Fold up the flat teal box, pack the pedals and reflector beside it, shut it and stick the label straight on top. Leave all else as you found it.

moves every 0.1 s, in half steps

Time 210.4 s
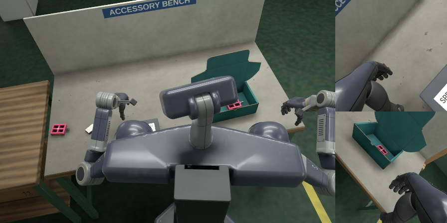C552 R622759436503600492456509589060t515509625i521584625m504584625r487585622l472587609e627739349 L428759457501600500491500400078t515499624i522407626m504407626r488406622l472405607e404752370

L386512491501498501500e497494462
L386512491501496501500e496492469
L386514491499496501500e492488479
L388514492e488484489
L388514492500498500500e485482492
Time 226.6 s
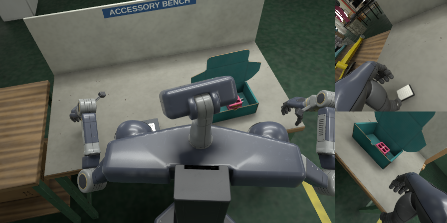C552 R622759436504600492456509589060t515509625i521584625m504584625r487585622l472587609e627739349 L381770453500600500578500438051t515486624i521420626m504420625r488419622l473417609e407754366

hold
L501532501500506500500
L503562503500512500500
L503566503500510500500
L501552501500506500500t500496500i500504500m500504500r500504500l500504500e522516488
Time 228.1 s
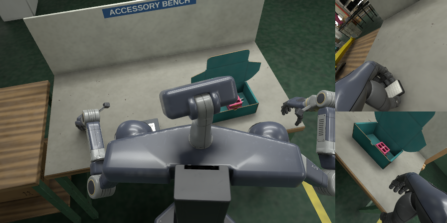C552 R622759436504600492456509589060t515509625i521584625m504584625r487585622l472587609e627739349 L381788454500600500574500433033t515481624i521432626m504433626r488433622l472432609e415761362

Lt503462487i500519494m500507497r500504499
Lt503459484i499521492m500509496r500506498
R496498499501500501500 L500496500t503460484i499523492m501511496r500507498l500502500
R481494509510494507500 L500476500
R463490523519488512500 L499452499t502461484i500524491
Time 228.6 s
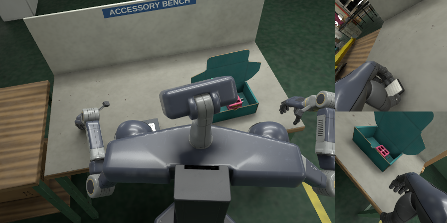C552 R619758438500600497453503588060t515509625i521584625m504584625r487585622l472587609e627740349 L381785454500600500574500433029t517477624i520432626m504433625r487434622l472437609e414760363

R453488528525486514500 L500440497
R453488528526486516500 L501440499
R453488528526486516500 L500438500e467470513
R453488528525486514500 L499434499e464466513
R455488526525486514500 L500430497e464466516
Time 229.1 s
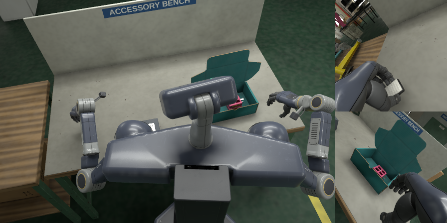C552 R605755447485597520444476579060t515509625i521584625m504584625r487585622l472587609e621749352 L381768454500600500574500433029t517477624i520432626m504433625r487435622l472437609e406753366

R459490525522486515500 L501434499e468468517
R474494514513492509500 L501458499t500461484r501507498
R490498505
R499500499501500501500 L500498497
hold
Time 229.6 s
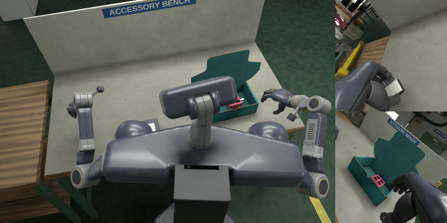C552 R600754450479594527441466573060t515509625i521584625m504584625r487585622l472587609e617753354 L381760454500600500574500432029t517477624i520432626m504433625r487434622l472437609e401749368

hold
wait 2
R501498499 B500497501
Lt499461484m500510497 B498490505
B497479511
B495468516
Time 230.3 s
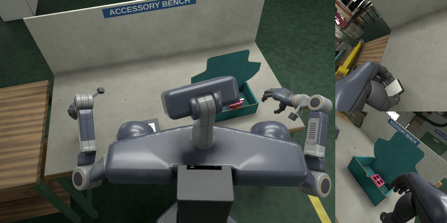C552 R602754451479594526440466573060t515509625i521584625m504584625r487585622l472587609e621753355 L383761451501600500575499434029t516477624i520432626m504433625r487434622l472437609e405749365

R510502495 B494458521
B493450525
B492444528
B492439531
B492436533
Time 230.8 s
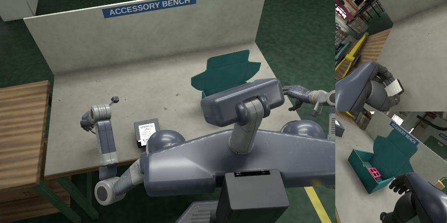C552 R620754454476594524434466566060t515509625i521584625m504584625r487585622l472587609e648754361 L402760433500600500581500441029t516477624i520432626m504433625r487434622l472437609e432749350

B491434533
L503498500 B491435532
B492438531
Lt499461484i500524492r501508497 B492442529
B493449526
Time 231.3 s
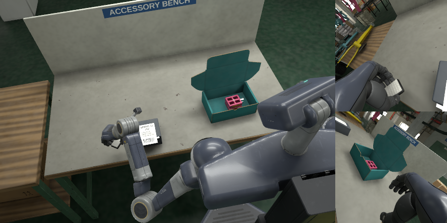C552 R642754461473594521426466558060t515509625i521584625m504584625r487585622l472587609e680753371 L428760414500600500587500451029t515477624i520433626m504433625r487434622l472437609e467749335

B494457522
B495466518
B496476513
B498487507
hold
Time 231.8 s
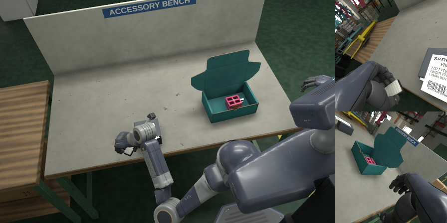C552 R651754465472594519423466553060t515509625i521584625m504584625r487585622l472587609e695753378 L441760405500600500590500457029t514477624i521433626m504433625r488433622l472437609e484749329

hold
hold
hold
hold
R494498513496504504500 L537496525500516500500
